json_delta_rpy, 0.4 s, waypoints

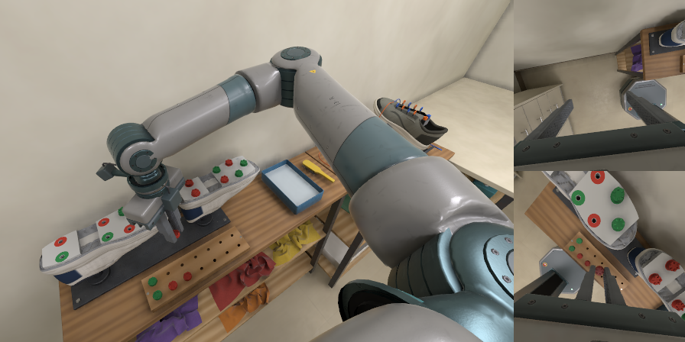R 484 -41 158, 0 0 -100, 63 -77 0, 20. L 427 534 295, 0 0 -100, 0 -100 0, 128. Base. Head -33 44. Camera 124 -43 653, 60 -40 -69, -55 -83 0

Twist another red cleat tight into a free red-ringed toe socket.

{"right": {"position": {"x": 52.4, "y": 79.2, "z": 50.0}, "rotation": {"roll": 0.0, "pitch": 0.5, "yaw": 26.6}, "grip": 0.00}, "left": {"position": {"x": -0.2, "y": -0.9, "z": 0.5}, "rotation": {"roll": 0.1, "pitch": -0.1, "yaw": 0.0}}, "base": {"forward": 0.0, "left": 0.4, "turn_left": 0.0}}
